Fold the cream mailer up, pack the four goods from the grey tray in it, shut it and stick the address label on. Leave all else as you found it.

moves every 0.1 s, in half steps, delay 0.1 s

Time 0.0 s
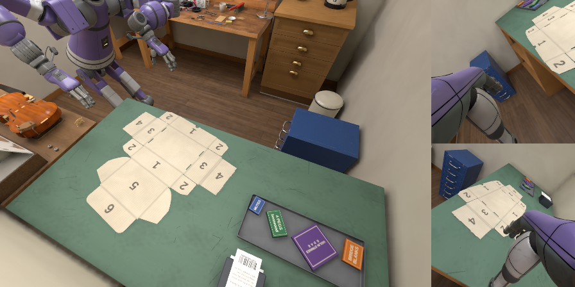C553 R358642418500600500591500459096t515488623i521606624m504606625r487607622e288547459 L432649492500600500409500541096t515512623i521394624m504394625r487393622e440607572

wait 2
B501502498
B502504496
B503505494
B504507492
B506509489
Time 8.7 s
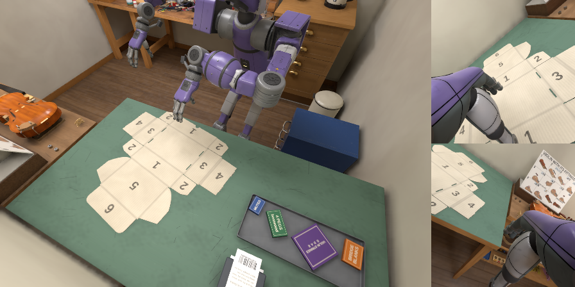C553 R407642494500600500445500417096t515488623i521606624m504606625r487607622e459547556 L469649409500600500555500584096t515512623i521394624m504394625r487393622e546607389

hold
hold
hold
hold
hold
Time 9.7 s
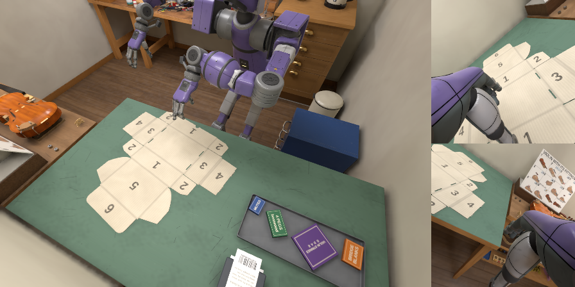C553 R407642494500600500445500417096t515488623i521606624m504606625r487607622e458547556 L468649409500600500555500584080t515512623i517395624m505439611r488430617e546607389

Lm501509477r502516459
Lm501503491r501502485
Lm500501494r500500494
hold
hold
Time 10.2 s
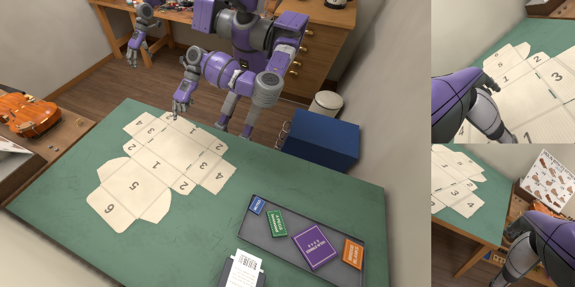C553 R407642494500600500445500417096t515488623i521606624m504606625r487607622e458547556 L468649409500600500555500584072t515512623i515395624m506457576r490460568e546607389

L512516498497502501500t500496501i500510502
L525532497494504504500t500490501i500516501
L538548496493508506500t500489501i500516497
L545558495493510506500t500488500i500512491
L549564492491510507500t500490495
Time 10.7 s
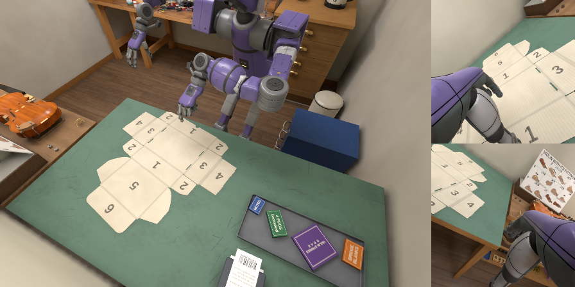C553 R407642494500600500445500417096t515488623i521606624m504606625r487607622e458548556 L474657408497600496558505581053t515502624i515412623m506457574r490460566e551610387

L551566493491508507500t500488488i500504492e558530490
L550564495491508507500i500504493
L545556495491508507500t499497493
L536546496493508506500t500497497i500502498
L529538497496506505500t500493498i501506499m500500498r500499498
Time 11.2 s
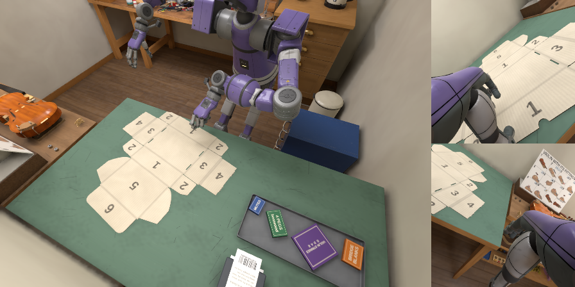C553 R407642494500600500445500417096t515488623i521606624m504606625r487607622e458548556 L486672406490599488564515575036t515489613i515420611m506457574r490460566e565619385

L515520500t500498496i500500499m500499500r500499500
Lt500500497m500500501
L500500500m500500501r500500501
hold
hold
Le507520505
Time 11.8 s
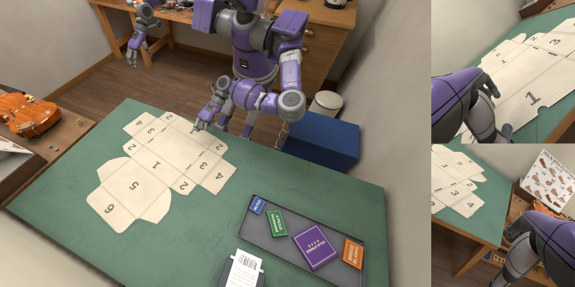C553 R407642494500600500445500417096t515488623i521606624m504606625r487607622e458547556 L489676406488599487565517574033t515486609i515420610m506456574r490459566e570622385

L498500499e514544512
Le520558519
Le519560523
Le518560525
Le516560528
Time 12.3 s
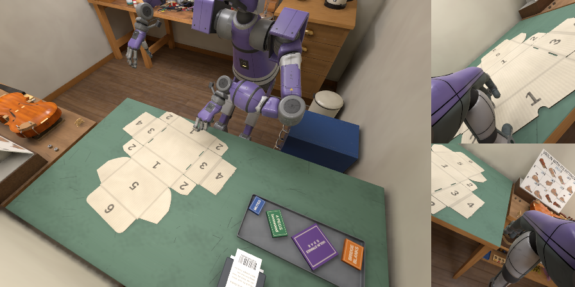C553 R407642494500600500445500417096t515488623i521606624m504606625r487607622e458547556 L489676406489599487565517574033t515486609i515420610m506456574r490459566e574632389

L500500500e512544524
Le505524513
hold
hold
hold
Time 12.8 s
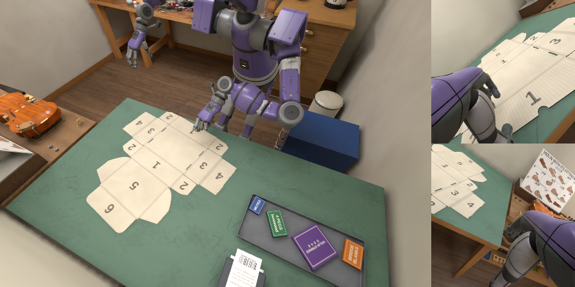C553 R407643494500600500445500417096t515488623i521606624m504606625r487607622e458548556 L489676406489599487565517574033t515486609i515420610m506456574r490459566e576641393

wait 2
R499500493497500501500
R498500484494498500500
R496500472489498500500
R492500462484498502500
R492500451478498502500
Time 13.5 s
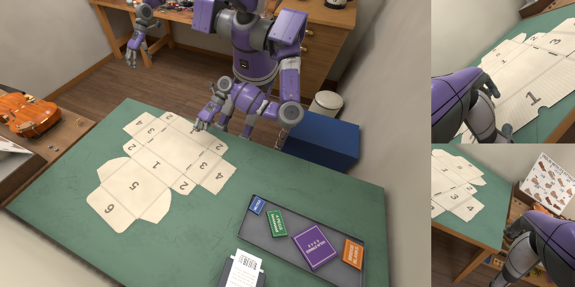C553 R406642491500600496446496416096t515488623i521606624m504606625r487607622e456549557 L489676406489599487565517574033t515486609i515420610m506456574r490459566e576641393

R490496442473496502500
R488494434471498501500
R485490427469500502500
R483488421467502501500
R483484415462502502500
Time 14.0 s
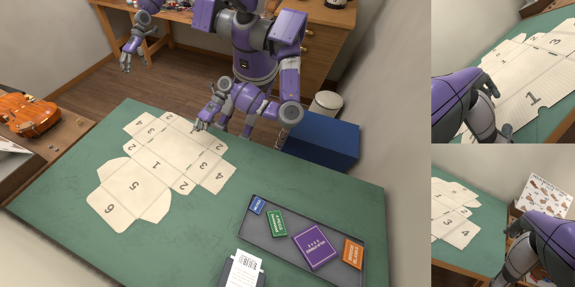C553 R403641474499596473447476418096t515488623i521606624m504606625r487607622e448560560 L489676406489599487565517574033t515486609i515420610m506456574r490459566e576641393

R484482413461506499500e452580502
R483480411462508497500e451592499
R483480411465510496500e451596488
R486480410466512492500e453596478
R490482409470512490500e454602466
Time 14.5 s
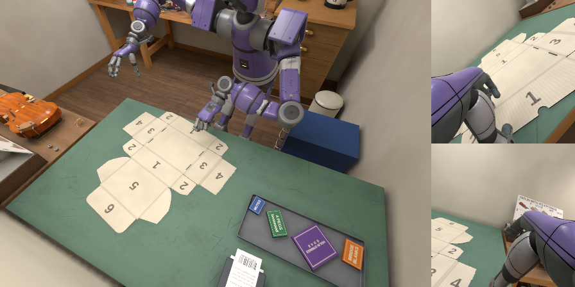C553 R399636451498583444443453433096t515488623i521606624m504606625r487607622e436581559 L489676406489599487565517574033t515486609i515420610m506456574r490459566e576641393

R495484407474512485500e457606458
R505488405477510482500e460606446
R516494405481508477500
R530496402487504473500
R543500401493498471500e481594416
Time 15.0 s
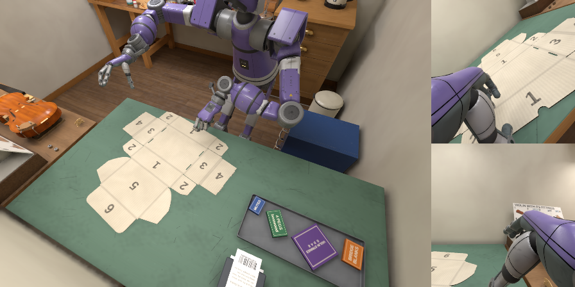C553 R399632426503568427429450450096t515488623i521606624m504606625r487607622e425607547 L489676406489599487565517574033t515486609i515420610m506456574r490459566e576641393

R553504405501492472500e488588404
R560514408510488476500e496580396
R570524410522480483500e501564388
R576532417532470496500e508552382
R564540436536464513500e513534397
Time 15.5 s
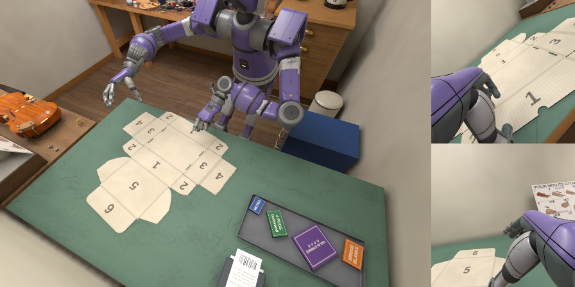C553 R415635401525569432424470442096t515488623i521606624m504606625r487607622e422629521 L489676406489599487565517574033t515486609i515420610m506456574r490459566e576641393

R550546454537460526500e514522410
R537546468534458534500e514512426
R534542475531454535500e516508431
R534534480527454533500e516502435
R540530482526450530500e518500436
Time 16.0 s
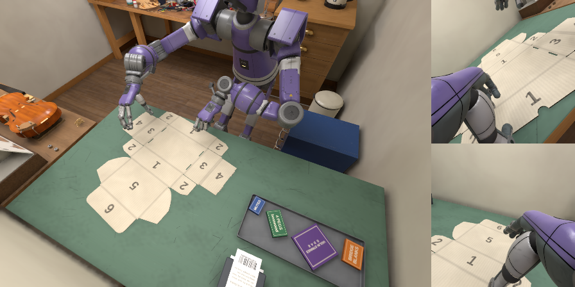C553 R428646390526591467456481412096t515488623i521606624m504606625r487607622e426634498 L489676406489599487565517574033t515486609i515420610m506456574r490459566e576641393

R542524483523450527500e519498439
R540518486520452524500e519494445
R539512490517452522500e518492451
R538510492514454519500e518494456
R533506494511458515500e516494461
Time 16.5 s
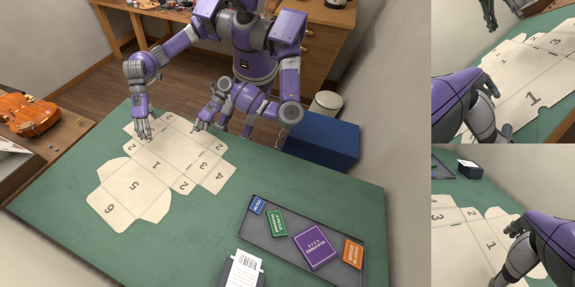C553 R438653388511599495502495400096t515488623i521606624m504606625r487607622e431633483 L489676406489599487565517574033t515486609i515420610m506456574r490459566e576641393

R530506495510464513500e514494467
R526502496506470511500e512492472
R521502496505474509500e512494477
R516498498504478506500e510494482
R509500499503486503500e505498487
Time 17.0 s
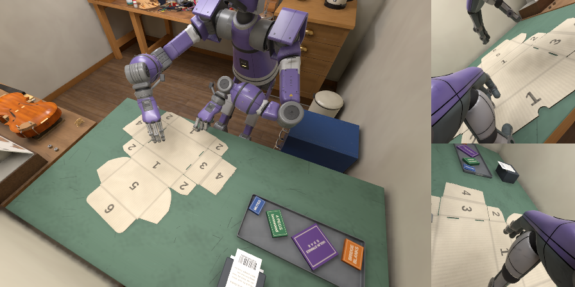C553 R445654387500600504533504406096t515488623i521606624m504606625r487607622e435632475 L489676406489599487565517574033t515486609i515420610m506456574r490459566e576641393

R505500498501492503500
hold
hold
hold
R499514502t500503501i500497501m500497500r500497500 L500502500
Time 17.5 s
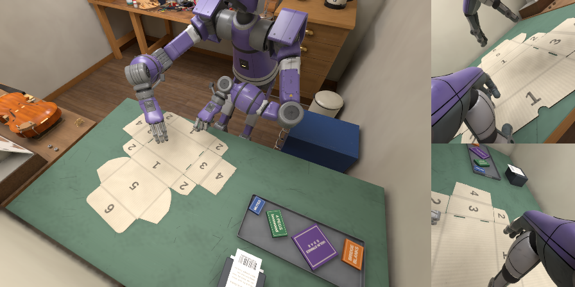C553 R446654386497600505540506409096t515488623i521606624m504606625r487607622e435631473 L489676406489599487565517574033t515486609i515420610m506456574r490459566e576641393

R499528502t500508501i500492501m500491500r500491500 L500504500
R500540500t500512501i500489501m500488500r500488500 L500506500
R500544500t500511500i500488500m500488500r500488500 L500506500
R500552500501500498500t500511500i500489500m500488500r500488500 L500506500
R499554502t500504500i500498500m500498500r500494500 L500506500
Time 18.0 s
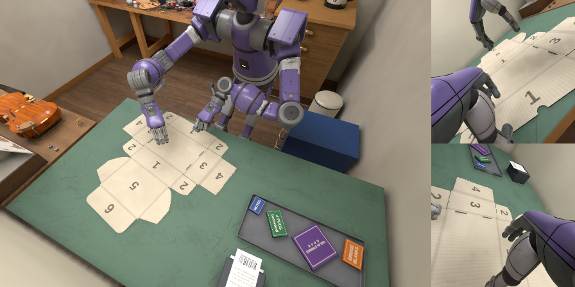C553 R446661387497600506540506409080t515499624i521594626m504595625r488595622e436635474 L489677406489599487565517574033t515486609i515420610m506456574r490459566e576642393

R500550500t500517500i500491500m500494500r500495500 L501508498
R500548500t500504500i500497500 L501508498
R500544500t500512500i500493500 L500508500
R500538500t500496500i500501500 L500508500
R500538500 L500508500
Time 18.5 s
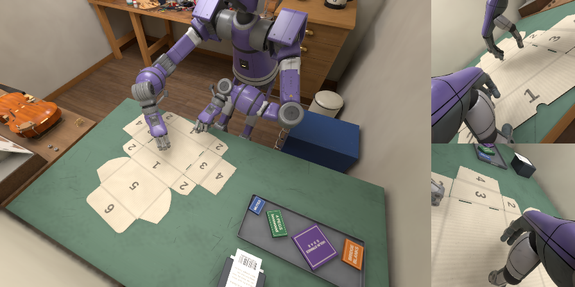C553 R446674387498600506540506409059t515512625i521585626m504586625r488587622e438640476 L489679406489599487565517574033t515486609i515420610m506456574r490459566e577643394

R500536500 L500508500
R500532500 L498506499
R502530501 L498506499
R500524500
R499528502 L500504500
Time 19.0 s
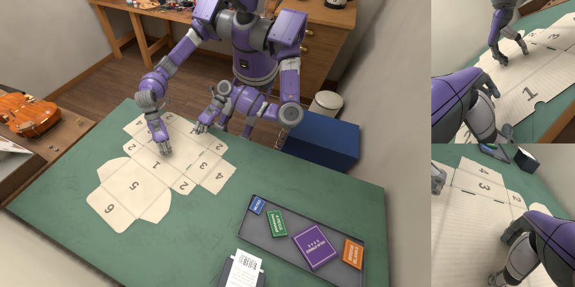C553 R446682386498600505540505409061t515509625i521585625m504585625r488587622e440643477 L488681406489599487565517574033t515486609i515420610m506456574r490459566e577643394

R499528502m500502501
R498528504m500503501
Ri500504500m500504501
R498528504507502503500m500505501
hold
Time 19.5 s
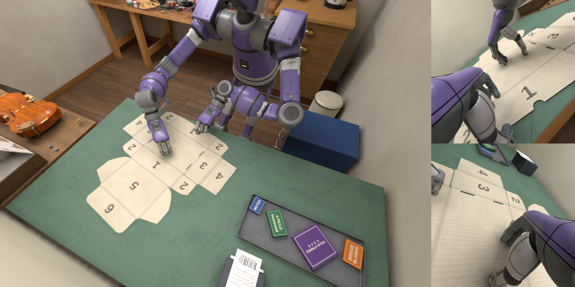C553 R446682386499600502540502408060t515509625i521583625m504583625r488587622e440644478 L489681406488598487565517574033t515486609i515420610m506456574r490459566e577644394

R498526504i500505501m499506501
Ri499506501
Rm499507502
Ri499506501 L498502495
Ri499507501 L496502494
Rm500506502
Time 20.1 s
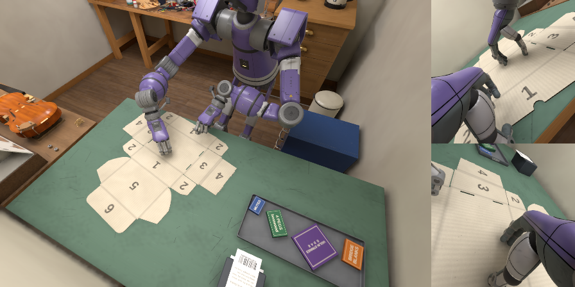C553 R446682386499600502540502408061t515508625i521583626m504585625r488587622e440644478 L489681406488598487565517574033t515486609i515420610m506456574r490459566e577644394

Ri499508500m500506501
hold
Rm500506501
R499530502i499509499 L500508496
R499532502m500506501 L498522495
R499534502 L498528495
Ri499509500 L494522493
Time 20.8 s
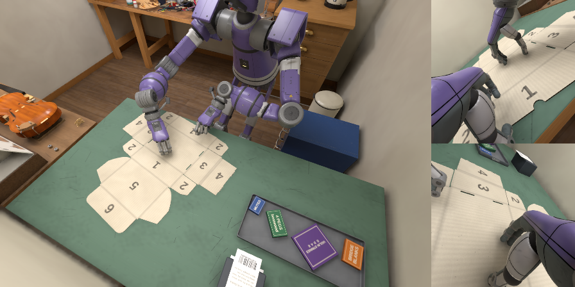C553 R446682386499600502540502408061t515508625i521584625m504585625r488587622e440644478 L488683405488598487565517574033t515486609i515420610m506456574r490459566e577644395

R499534502i499510500m500507502 L491512490
L487508484
Ri499511500 L488504482
hold
Ri499511500m500507502
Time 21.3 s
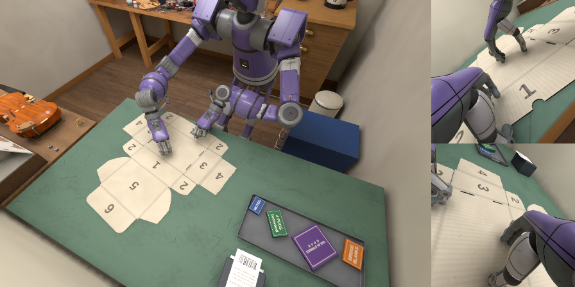C553 R446682386499600501540501408061t515508625i521584625m504585625r488587622e440645479 L487686404489599487565517574034t515487609i515420610m506456574r490459566e577645395

Rm500507502
Ri499511500
hold
Ri499511499 L496504490
L494498489e498490495
Ri499511499 L494490489
Rm500507502 L493480491t499497500
Ri500501500 L495472491
